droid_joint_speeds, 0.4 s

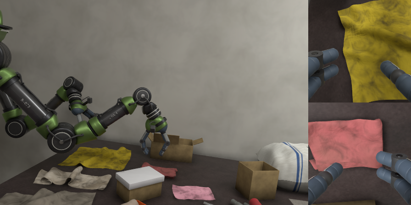R joints 16 35 91 -14 -89 -162, 659 -416 89, 0 1 -100, -78 63 1, 43, tips 0 -31 146, 12 30 147, -12 30 147. L joints -28 17 121 44 -111 80, 504 -93 120, 51 -35 -79, -72 -67 -17, 54, tips 0 36 146, 12 -35 147, -12 -35 147. Torso joints 346. Camera 80 -1264 444, 55 83 -14, 84 -54 8

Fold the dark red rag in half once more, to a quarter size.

[0.00, -0.06, -0.05, 0.00, 0.11, 0.03, 0.65, 0.000, 0.000, 0.000, 0.000, 0.000, 0.000, 0.000, 0.000, 0.000, 0.00, 0.00, 0.00, 0.00, 0.00, 0.00, 0.56, 0.000, 0.000, 0.000, 0.000, 0.000, 0.000, 0.000, 0.000, 0.000, 0.000]
